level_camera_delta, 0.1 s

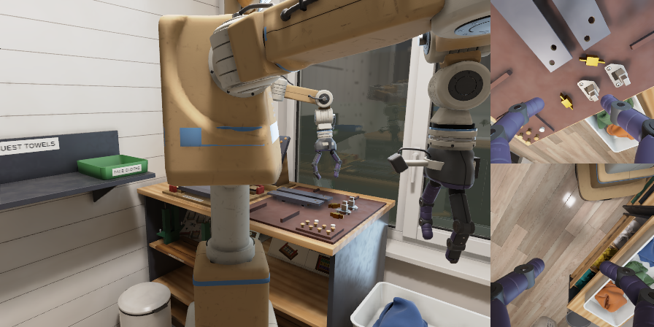R 303 217 474, 0 100 0, 10 0 100, 61, tips 0 -39 146, 0 38 147. L 330 297 1272, 6 98 -18, 95 0 30, 62, tips 0 40 146, 0 -39 147. Base. Camera 1310, 0 19 98, 100 0 0

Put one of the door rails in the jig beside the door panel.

R500501500500500500499i500500500 L473527553507475503501t500500500i500500500 B500500500
